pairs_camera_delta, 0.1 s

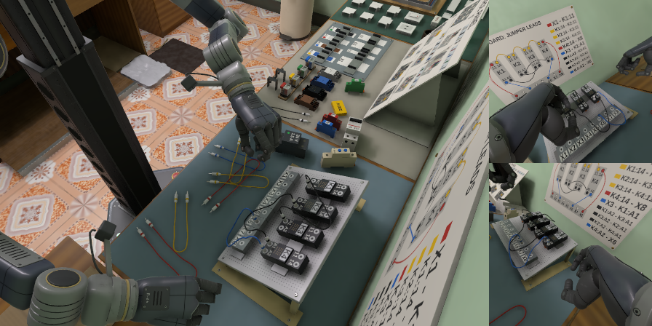R -78 234 603, 37 36 86, 93 -15 -34, 10, tips 18 30 106, 18 65 108, 6 44 74, -10 41 66, -22 39 60. L 26 -7 693, 11 91 40, -55 -28 79, 9, tips 18 -30 107, 18 -64 108, 7 -43 75, -10 -40 66, -21 -39 59. Base. Camera 734, -5 -59 -80

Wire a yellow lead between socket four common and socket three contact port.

R: position x=-2 y=-4 z=+3 rotation rx=+0.4 ry=-0.2 rz=+0.4 grip=-1 thumb thumb_x=+0 thumb_y=+0 thumb_z=+0 index index_x=+0 index_y=-1 index_z=+1 middle middle_x=+0 middle_y=+0 middle_z=+0 ring ring_x=+0 ring_y=+0 ring_z=+0 little little_x=+1 little_y=+0 little_z=-1 | L: position x=+1 y=+0 z=+4 rotation rx=+0.8 ry=+0.7 rz=+0.1 grip=-1 thumb thumb_x=+0 thumb_y=-1 thumb_z=-1 index index_x=+0 index_y=+1 index_z=-1 middle middle_x=+0 middle_y=+0 middle_z=+0 ring ring_x=+0 ring_y=+0 ring_z=-1 little little_x=+1 little_y=+0 little_z=+0 | base forward=+0 left=+0 turn_left=+0.0
